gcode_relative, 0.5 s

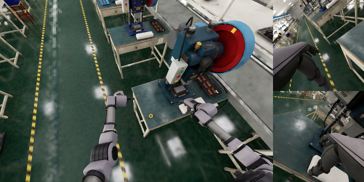R 366 -490 114, 0 2 -100, 100 -1 0, 55, tips 15 -3 124, 24 90 125, 5 44 74, -11 40 66, -27 38 60. L 621 -42 98, 0 0 -100, -100 0 0, 96, tips 15 12 123, 26 -105 124, 5 -106 125, -16 -106 122, -40 -102 103. Camera 222 -23 923, 46 -17 -87, -35 -94 0

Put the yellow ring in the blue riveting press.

T1 G91 G1 X7.9 Y72.7 Z-19.9 A5.9 B-0.5 C-5.0 S28.1
T1 M100 (thumb) 0.3 17.6 -16.7
T1 M100 (index) -0.4 -12.3 -13.8
